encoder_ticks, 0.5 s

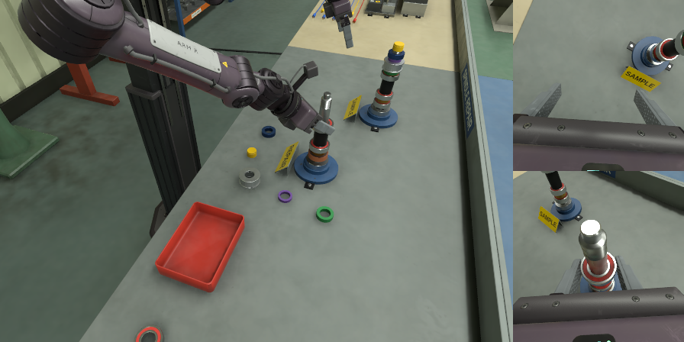R joints 59 48 -112 102 3 -14 -115, 464 -41 978, 46 61 -64, 80 -60 0, 50. L joints -18 -1 9 122 49 -83 -28, 380 364 1021, 30 17 -94, 50 -87 0, 110. Torso joints 945. Base. Camera 648 -691 1477, -35 61 -71, 88 48 -1
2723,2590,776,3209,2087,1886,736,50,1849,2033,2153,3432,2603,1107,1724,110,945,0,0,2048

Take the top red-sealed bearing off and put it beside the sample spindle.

2734,2601,782,3232,2073,1878,741,40,1846,2031,2154,3435,2603,1108,1723,110,946,0,0,2048
